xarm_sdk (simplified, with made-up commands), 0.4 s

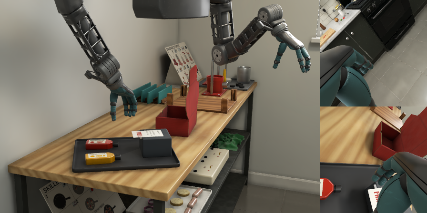R -5 -312 156, 2 -3 -100, -20 98 -4, 72, tips 15 4 124, 21 90 126, 4 90 125, -12 91 122. L 428 167 330, 0 0 -100, -100 0 0, 96, tips 15 12 123, 21 -106 124, 4 -106 125, -13 -107 122. Base. Camera 1115 -1362 589, -64 73 -25, 75 66 1
right.set_servo_cartesian([-5.1, -311.5, 156.0, -177.9, 0.9, -168.7])
right.set_gripper_position(636)
right.move_thumb(15.0, 3.6, 124.5)
right.move_index(21.0, 90.3, 125.6)
right.move_middle(4.1, 90.4, 125.3)
right.move_ring(-12.4, 90.7, 121.6)
left.set_servo_cartesian([428.0, 167.2, 330.2, 180.0, 0.0, -90.0])
left.set_gripper_position(850)
left.move_thumb(15.0, 12.0, 123.1)
left.move_index(21.1, -105.7, 124.2)
left.move_middle(4.0, -106.2, 125.3)
left.move_ring(-12.6, -106.9, 121.5)
base.move(0.0, 0.0, 0.0)

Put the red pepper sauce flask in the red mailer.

right.set_servo_cartesian([-99.1, -327.3, 115.3, -177.7, 0.3, -143.0])
right.set_gripper_position(640)
right.move_thumb(15.2, 3.3, 124.4)
right.move_index(21.0, 91.0, 125.6)
right.move_middle(4.0, 90.4, 125.3)
right.move_ring(-12.5, 90.5, 121.6)
left.set_servo_cartesian([428.2, 167.3, 330.3, 180.0, 0.0, -90.0])
base.move(-0.1, 0.2, 0.0)
